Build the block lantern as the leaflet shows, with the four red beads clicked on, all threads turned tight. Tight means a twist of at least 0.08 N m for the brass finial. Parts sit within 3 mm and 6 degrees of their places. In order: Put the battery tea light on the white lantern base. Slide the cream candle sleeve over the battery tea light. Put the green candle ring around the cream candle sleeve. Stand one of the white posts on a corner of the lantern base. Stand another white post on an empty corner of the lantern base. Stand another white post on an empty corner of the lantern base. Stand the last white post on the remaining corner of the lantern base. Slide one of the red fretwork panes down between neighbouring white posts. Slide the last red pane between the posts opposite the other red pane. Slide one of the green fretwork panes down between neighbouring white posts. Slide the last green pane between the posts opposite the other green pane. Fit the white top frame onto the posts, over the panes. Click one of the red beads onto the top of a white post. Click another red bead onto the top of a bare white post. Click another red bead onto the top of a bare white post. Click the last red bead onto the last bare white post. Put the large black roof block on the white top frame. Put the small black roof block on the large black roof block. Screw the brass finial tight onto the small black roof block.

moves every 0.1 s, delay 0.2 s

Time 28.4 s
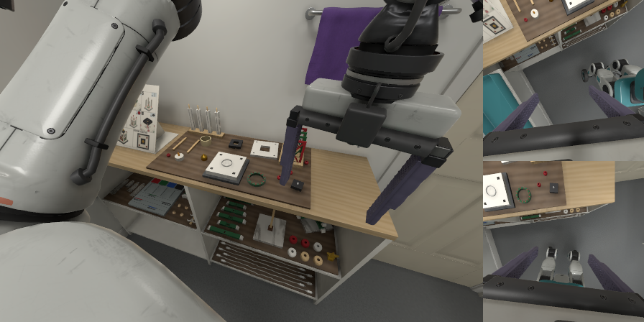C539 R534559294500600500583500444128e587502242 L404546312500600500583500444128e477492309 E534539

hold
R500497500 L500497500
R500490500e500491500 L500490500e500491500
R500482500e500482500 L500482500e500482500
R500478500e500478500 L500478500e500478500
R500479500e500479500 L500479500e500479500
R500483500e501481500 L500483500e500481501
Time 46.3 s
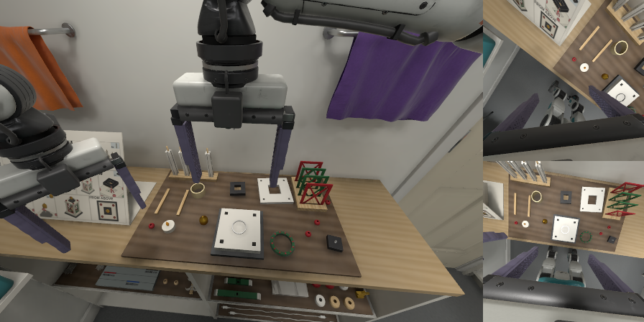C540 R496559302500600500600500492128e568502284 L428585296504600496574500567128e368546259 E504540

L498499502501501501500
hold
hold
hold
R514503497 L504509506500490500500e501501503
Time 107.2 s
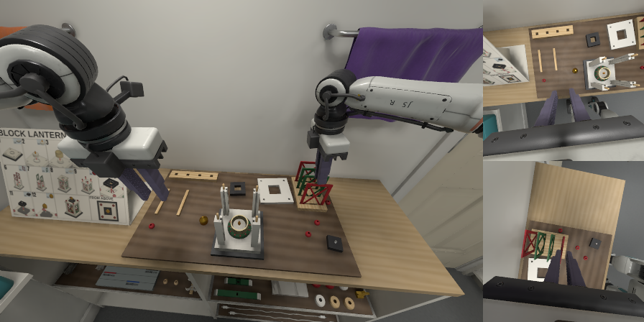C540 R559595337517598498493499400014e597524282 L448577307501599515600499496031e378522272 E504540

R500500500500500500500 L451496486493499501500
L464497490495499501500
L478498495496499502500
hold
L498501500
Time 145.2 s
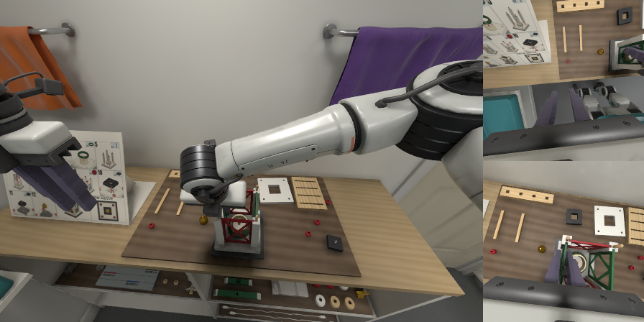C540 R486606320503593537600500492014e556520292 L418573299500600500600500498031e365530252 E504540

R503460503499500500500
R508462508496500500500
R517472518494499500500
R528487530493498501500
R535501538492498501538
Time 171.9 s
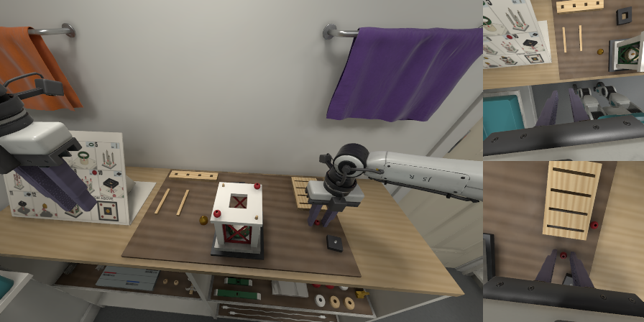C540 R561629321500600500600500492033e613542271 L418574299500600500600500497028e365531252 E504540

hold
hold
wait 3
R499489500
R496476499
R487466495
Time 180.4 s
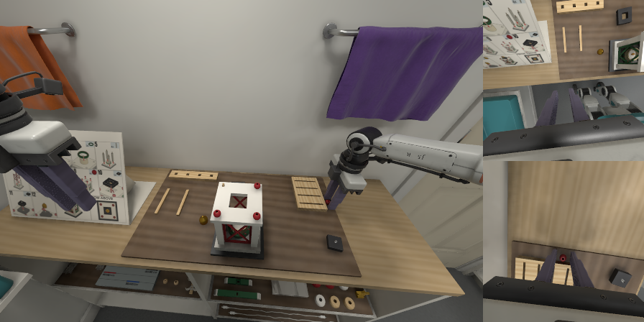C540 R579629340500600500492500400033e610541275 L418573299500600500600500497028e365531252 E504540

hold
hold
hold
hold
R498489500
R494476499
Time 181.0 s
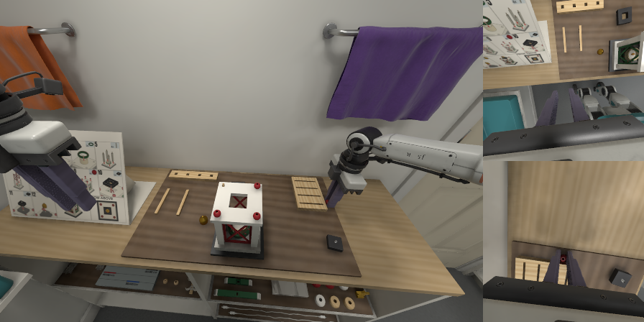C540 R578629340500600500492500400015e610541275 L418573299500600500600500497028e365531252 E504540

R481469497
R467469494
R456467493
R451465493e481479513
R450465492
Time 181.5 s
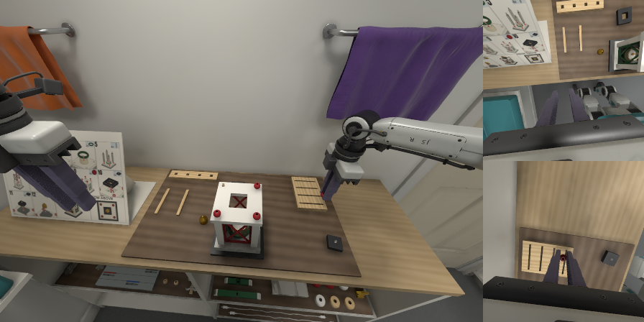C540 R568615339500600501492501400015e609535275 L418573299500600500600500497028e365531252 E504540

R449465491499500500500
R449466491
R449465492
R449465492
R449466492
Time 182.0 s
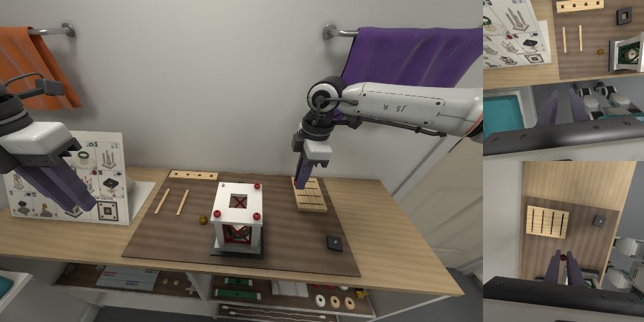C540 R540596334500600500492500400015e596525283 L418574299500600500600500497028e365531252 E504540

R447471492
R444477491
R442486490
R442492491e451492505
R449499492
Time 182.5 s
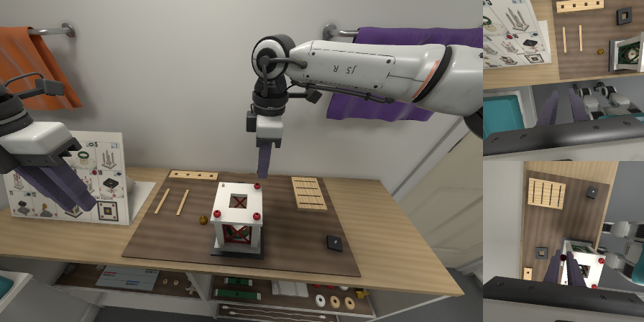C540 R510580330500600500492500400015e575517289 L418574299500600500600500497028e365531252 E504540

R459505494
R476513496
R490518499
R498513500
hold
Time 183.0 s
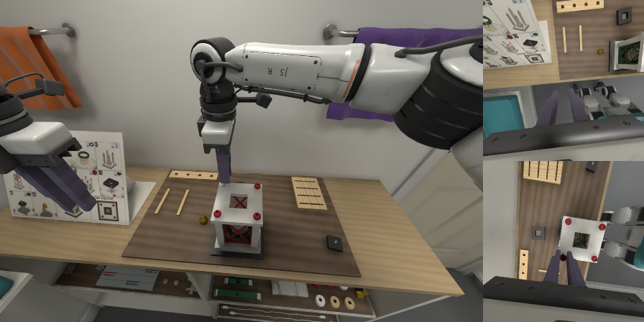C540 R489583326501600500492500400015e555516291 L418574299500600500600500497028e365531252 E504540

hold
hold
R500502500
R500505500
R500506500
R500506500
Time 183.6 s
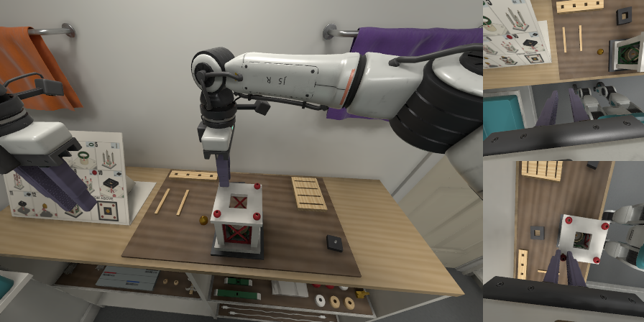C540 R488585326500600500492500400015e555518291 L418574299500600500600500497028e365531252 E504540

R500507500
R500508500
R500508500
R500509500
R500510500
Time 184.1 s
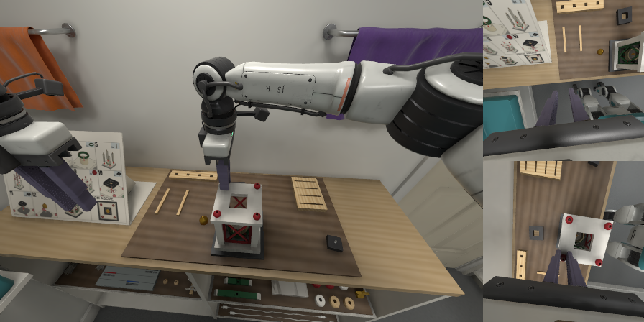C540 R488589326500600500492500400015e555520292 L418574299500600500600500497028e365531252 E504540

R501508500
R501504500
R500500500
R500498500
R500496500
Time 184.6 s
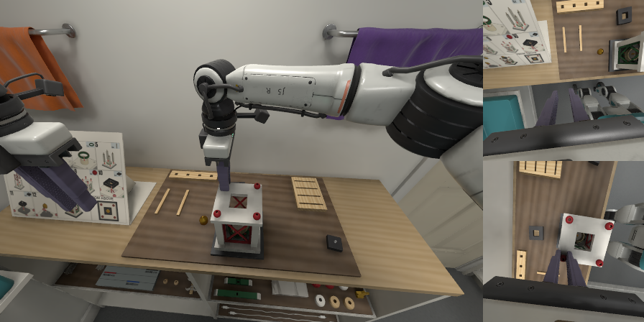C540 R488589326500600500492500400016e555520292 L418574299500600500600500497028e365531252 E504540

hold
hold
hold
R500502500500500498500
R500503500500500496512
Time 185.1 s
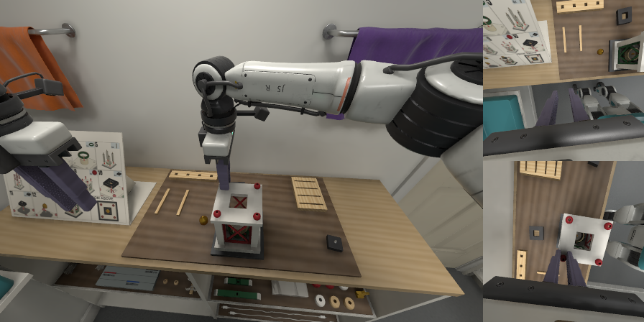C540 R488588326500600500492500400015e555519292 L418574299500600500600500497028e365531252 E504540

R500503500500500497500
hold
R500500500
hold
hold
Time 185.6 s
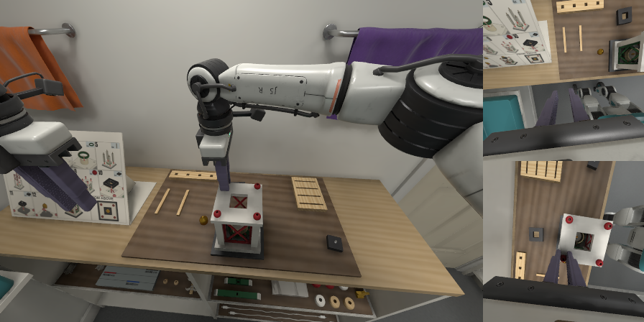C540 R488589326504600500492500400015e552520291 L418574299500600500600500497028e365531252 E504540

R500499500
R500493500
R500487500
R498490500500500501500
R497495500500500502500
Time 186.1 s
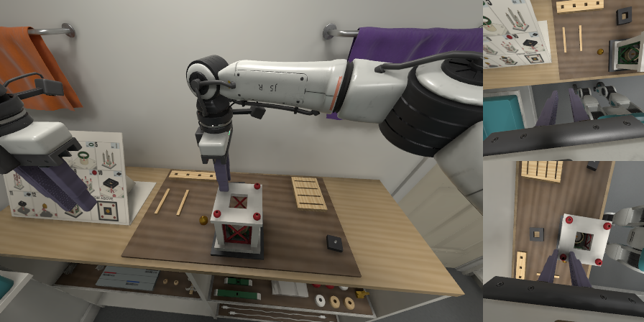C540 R488587326504600500492500400027e552519291 L418574299500600500600500497028e365531252 E504540

R497498500500500502500
R497499500500500502500
R498499500
R499500500500500501500
R500500500500500501472
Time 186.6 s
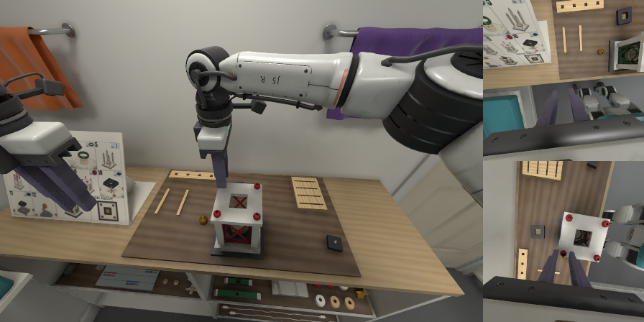C540 R487585326501600500492500400027e553518291 L418574299500600500600500497028e365531252 E504540

R500500500500500500500
hold
hold
hold
hold
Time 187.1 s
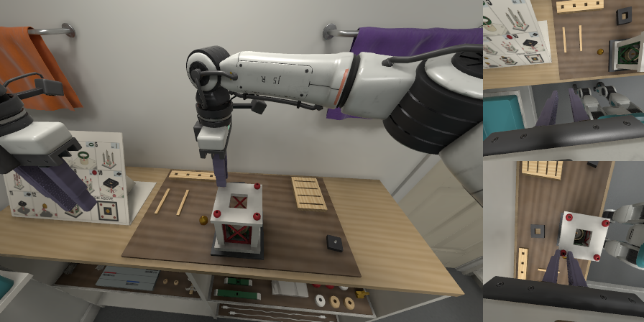C540 R487585326500600500492500400007e553518291 L418574299500600500600500497028e365531252 E504540

hold
R500503500
R500506500
R500505500
hold
hold
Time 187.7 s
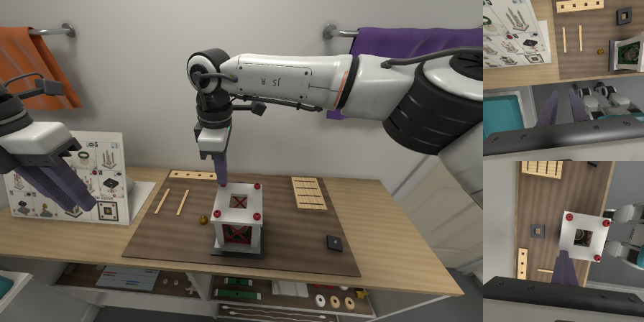C540 R486585326500600500492500400000e553518291 L418574299500600500600500497028e365531252 E504540

R501508500
R501511500
R500514500
R500516500
hold
R501517500
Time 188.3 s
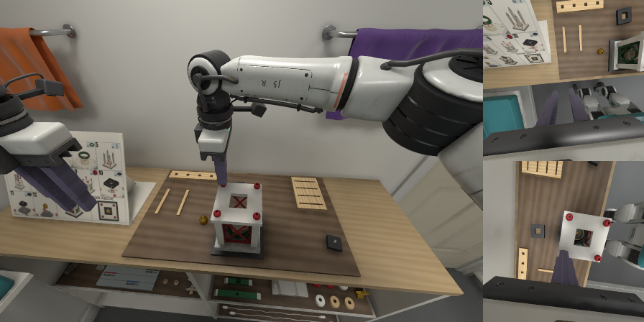C539 R486586327500600501492501400000e553519292 L418574299500600500600500497028e365531253 E504540

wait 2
R501506500
R502496500 L501501504500498500500
R505486498499498500500 L508506511500493500500
R511479495500494500500 L518511519500488500500
R524485489500487500500 L528518530500481500500
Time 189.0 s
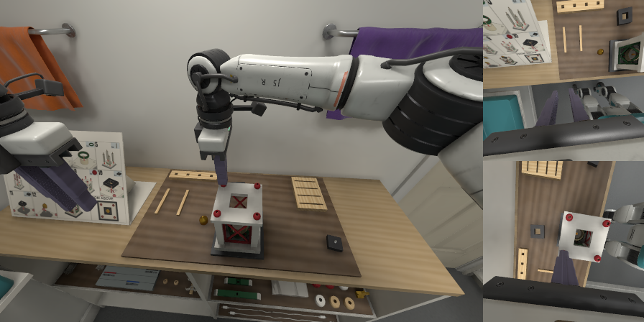C540 R487585326500600500492500400000e553518291 L419574299500600500600500498028e365531252 E504540

R537493484500481500500 L535524539500476500540
R548496480500476500500 L538527542500474500540e527493543
R553496476499473500500 L538527542501473500540
R554496474499472500500 L539527541501473500540
R555497475499471499500e554502480 L540528540501473500534
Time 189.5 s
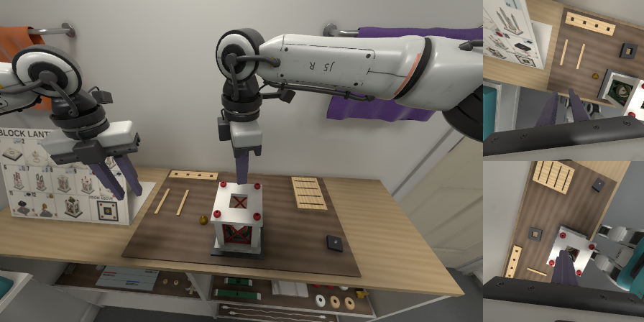C540 R502579319500600501520501402000e571515289 L434585316500600499594500535028e376528271 E504540

R555497476499471499500 L542527538501473500500
R555496475499472499500 L545527534502473500500
R555496474499472499500 L549527530502473500500
R555496475499471499500 L551527526501473499500e549508526
R555497475499471499500 L551526524501473499500
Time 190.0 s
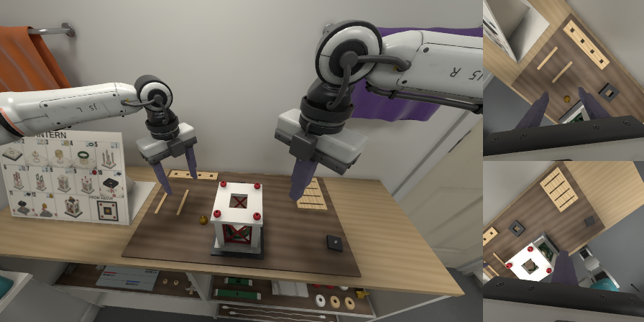C540 R532576306500600501568501426000e601517277 L457599337499600499564501577076e398530292 E504540

R554497475499472499500e539512457 L551526524502474500500
R552497476499473499500e534511455 L550525523502475500500
R547496479499475499500 L546524521501476500500
R536497483499481499500 L535519517501481499500
R525499489499487499500 L524512512501488499500
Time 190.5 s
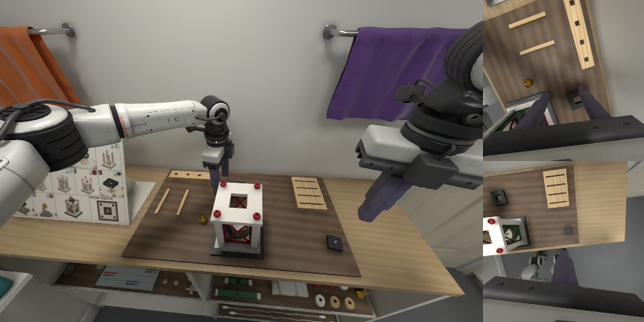C540 R561574292500600501596501471000e624524254 L485614350499600499519501598076e427536303 E504540

R512499494499493499500 L512506506501494499500
L504502502501498500500
R500500500
hold
hold
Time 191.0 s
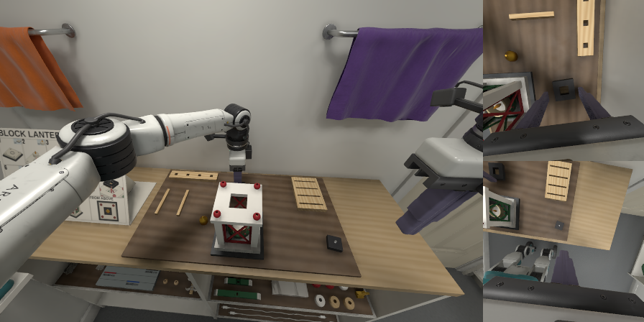C540 R573574286500600500600500492000e630528243 L496620355500600499499501600076e443541304 E504540

hold
L499508501
L498516502500499500500
L499518501
L500515500
L500508500
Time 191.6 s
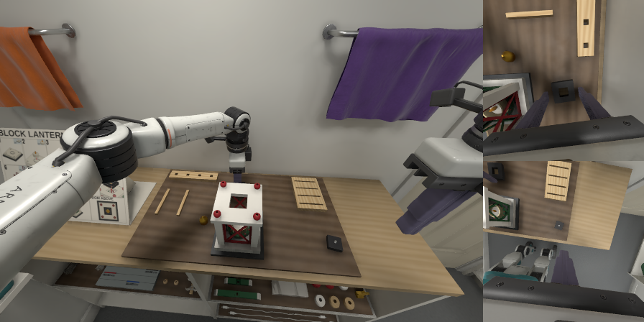C540 R573574287500600500600500492000e630528244 L496623356500600500498500600076e443543304 E504540

hold
L500500500
L500500500500500500472
L500500500
hold
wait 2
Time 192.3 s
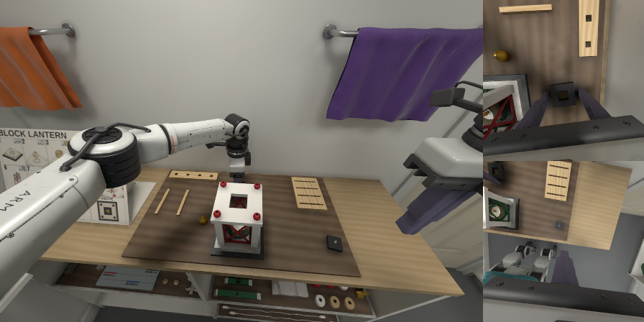C540 R573574287500600500600500492000e630528244 L496627356500600500498500600076e444545304 E504540

hold
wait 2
L500489499
L500476498
L500463495500501500500
L500455490
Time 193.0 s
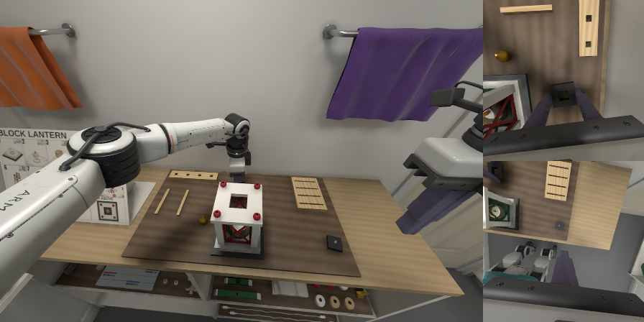C540 R573574287500600500600500492000e630528243 L496626355500600500498500600057e443544304 E504540

L500448486500502500500
L501444483
L501443481499503500500
L501445478499503500500
L501454468499503500500
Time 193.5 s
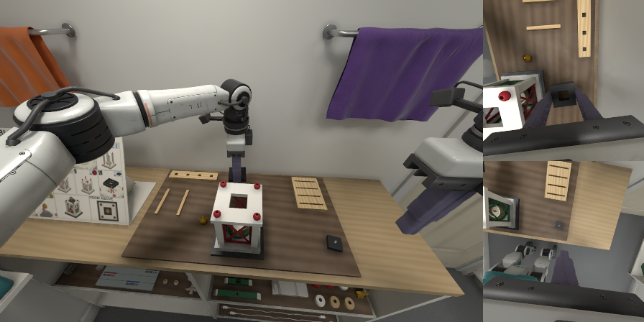C540 R573574287500600500600500492000e630528243 L496600350500600501500499600057e436530304 E504540

L502465456499503500500
L502480448499503500500
L502494446499502500500e483489494
L502505454499502500500
L501511466
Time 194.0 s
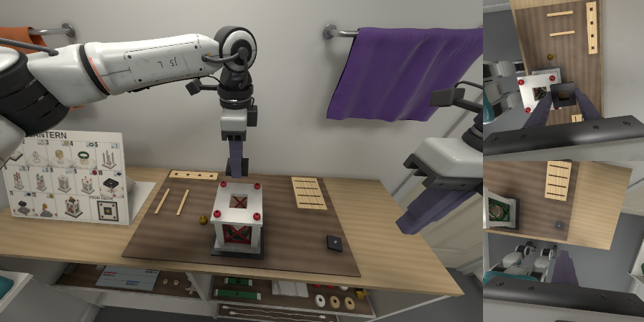C540 R573574287500600500600500492000e630528244 L497578330500600501506499600057e427518300 E504540

L501517481
L501520494
L501513500
L500505500
hold
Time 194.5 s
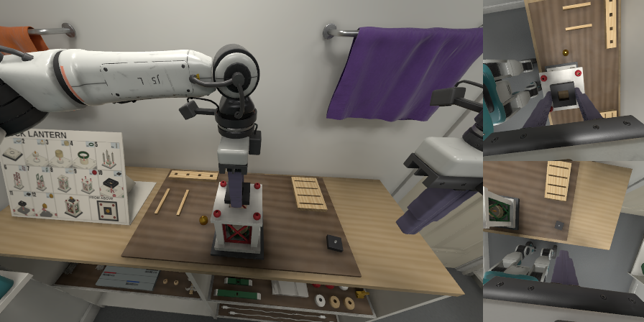C540 R573573287500600500600500492000e630528244 L497584314500600500508500600057e423518300 E504540

L500500500
hold
L500501500
L500503500500500501500
L500506500
L500506500
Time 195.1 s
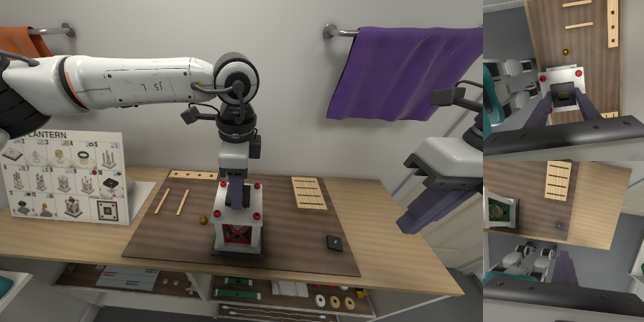C540 R573573287500600500600500492000e630528244 L497585314500600500508500600057e423519300 E504540

L500506500
L500506500
hold
L500501500
hold
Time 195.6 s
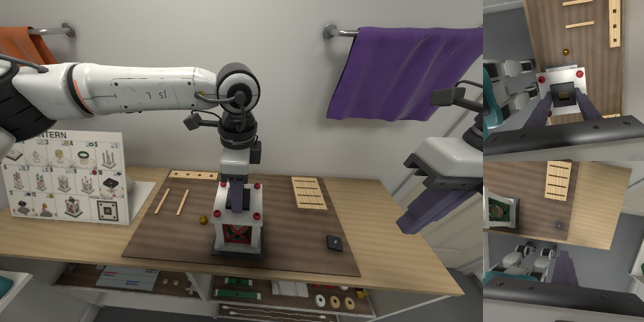C540 R573573287500600500600500492000e630528244 L497589314500600500508500600057e424520300 E504540

hold
L500501500500500500513
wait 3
L500500500
hold
R499506503500501500500 L499493500
R498517507500502500500 L498482500500501500500
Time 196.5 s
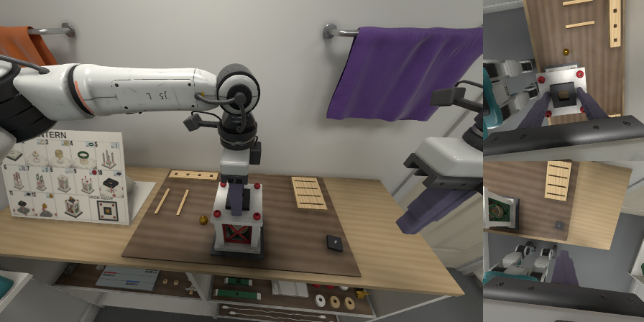C540 R573573287500600500600500492000e630528244 L497589314499600500508500600070e424521300 E504540

R496531511500504500500 L490478498500506500500
R494543516500506500500 L475483495500514500500
R492550519500507500540e496513513 L459489492500523500500
R491553520501507500540e495513514 L447492490500529500500
R492552519501506500540e495515514 L442493489499532500500
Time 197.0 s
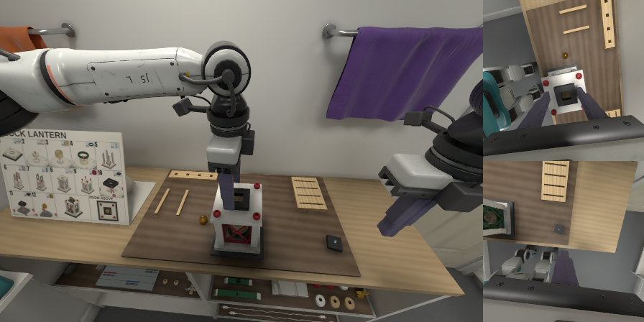C540 R571586291500600499599499486000e629532247 L492581313500600500519500598070e418518299 E504540

R493549518501506501540e493514514 L441495488499533501500
R494541516501505501525 L441495488499533501500
R496528512501504500500 L440494488499533501500
R497516507 L439494488500533501500
R499506502501501500500 L439495488500533501500e460512455
